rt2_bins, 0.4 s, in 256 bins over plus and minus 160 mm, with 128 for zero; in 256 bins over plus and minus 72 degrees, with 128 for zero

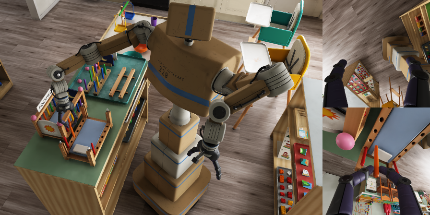R 517 -357 209, 17 31 -94, -85 52 2, 7, tips 0 -12 146, 0 11 146. L 324 373 455, 0 0 -100, 0 -100 0, 126, tips 0 75 146, 0 -74 147. Base. Camera 861 604 1439, -49 -43 -76, -69 72 4

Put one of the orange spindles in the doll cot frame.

0 141 122 119 127 127 130 255 128 128 128 128 128 128 128 129 128 128 128 128 0 128 128 128 128 128 128 128 128 128
